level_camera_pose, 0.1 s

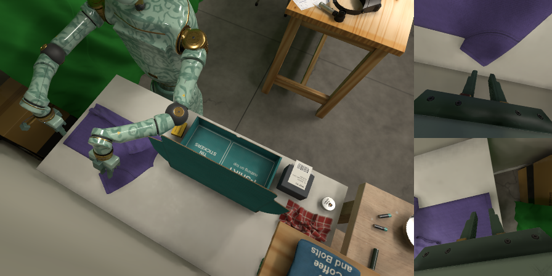R -638 975 445, -7 99 -11, -88 -1 48, 26. L -400 975 252, -19 91 -37, 88 0 -47, 26. Base. Camera 1864, 2 92 39, 100 -2 0
R340744361493599489412499548026 L400744313481591463588500453026 B500500500

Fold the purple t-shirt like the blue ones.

R340748361494599490412499548026 L400748313481591463588500453026
